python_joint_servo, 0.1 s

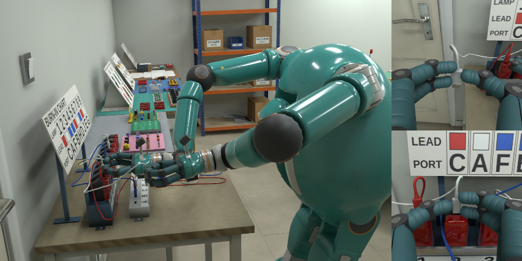R joints 99 15 -125 74 3 -80 -132, 676 -15 151, 100 -1 3, -2 -100 6, 9, tips 0 -15 129, 12 10 130, -12 12 131. L joints 78 57 -96 125 -16 -90 -160, 547 177 190, 99 6 -12, 5 -100 -5, 7, tips 0 14 129, 12 -8 131, -12 -13 131. Torso joints 481. Base. Camera 521 1140 587, -11 -95 -29, -99 12 -4
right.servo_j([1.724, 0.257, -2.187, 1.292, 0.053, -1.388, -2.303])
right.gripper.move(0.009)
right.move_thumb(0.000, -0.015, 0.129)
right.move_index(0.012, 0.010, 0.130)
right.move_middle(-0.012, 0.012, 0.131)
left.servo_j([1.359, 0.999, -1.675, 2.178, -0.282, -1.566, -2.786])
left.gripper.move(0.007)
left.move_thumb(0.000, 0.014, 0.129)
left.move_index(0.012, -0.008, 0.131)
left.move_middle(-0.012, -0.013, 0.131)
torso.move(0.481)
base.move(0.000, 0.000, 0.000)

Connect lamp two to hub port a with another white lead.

right.servo_j([1.726, 0.261, -2.186, 1.310, 0.053, -1.403, -2.302])
right.gripper.move(0.019)
right.move_thumb(0.000, -0.018, 0.130)
right.move_index(0.012, 0.016, 0.130)
right.move_middle(-0.012, 0.018, 0.131)
left.servo_j([1.358, 0.998, -1.676, 2.177, -0.282, -1.565, -2.786])
left.gripper.move(0.000)
left.move_thumb(0.000, 0.000, 0.120)
left.move_index(0.012, 0.003, 0.124)
left.move_middle(-0.012, 0.000, 0.124)
